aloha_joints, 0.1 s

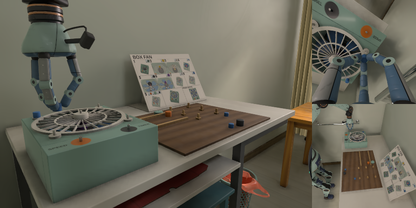R joints -43 44 75 -3 58 -45, 436 414 169, -2 0 -100, 1 100 0, 14, tips 0 -15 146, 13 8 146, -13 7 146. Torso joints 305. Base. Camera -21 526 255, 76 -62 -22, -63 -77 -2
[-0.745, 0.767, 1.305, -0.057, 1.012, -0.789, 0.10, 0.000, -0.015, 0.146, 0.013, 0.008, 0.146, -0.013, 0.007, 0.146, 0.305, 0.000, 0.000, 0.000]

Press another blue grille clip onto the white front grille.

[-0.751, 0.808, 1.284, -0.056, 0.983, -0.783, 0.00, 0.000, -0.011, 0.145, 0.009, 0.005, 0.144, -0.009, 0.004, 0.144, 0.305, 0.000, 0.000, 0.000]
